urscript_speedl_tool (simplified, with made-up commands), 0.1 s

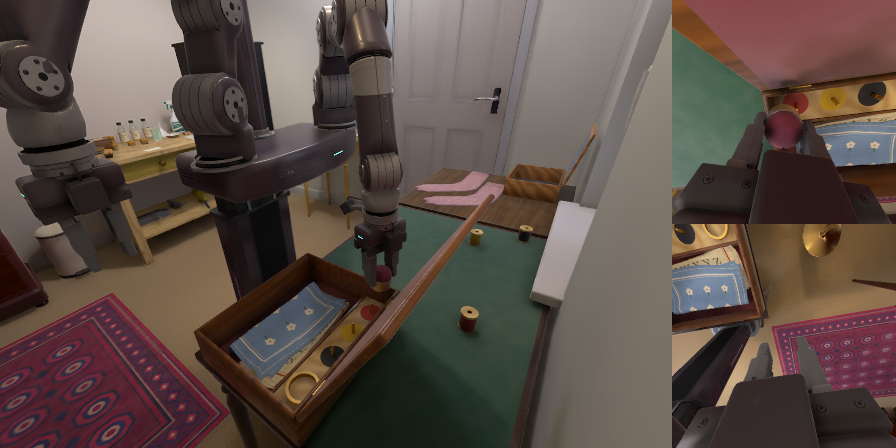R -332 217 355, 0 100 1, -61 0 -80, 34. L 71 397 511, 1 100 0, -84 1 -55, 45. Base. Camera 1269, -3 47 88, 100 6 0

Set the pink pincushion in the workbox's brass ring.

right: speedl(in_tool([-0.003, 0.001, 0.000, 0.00, 0.00, 0.00]), a=5)
right: rq_move(163)
left: speedl(in_tool([0.054, 0.229, 0.026, 0.01, 0.12, 0.11]), a=5)
left: rq_move(160)
set_base([0.000, 0.000, 0.00])
